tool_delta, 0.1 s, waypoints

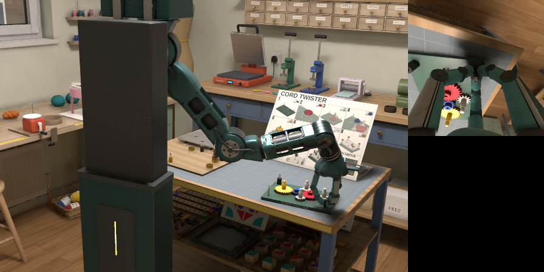R 400 615 1341, -1 100 0, -76 -1 -64, 9, tips 0 -13 151, 10 6 152, -13 7 152. Base. Camera 651, 1 29 96, 100 -2 0

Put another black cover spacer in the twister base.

R500500505501501499499t500499500i500500500m500500500 B500500500
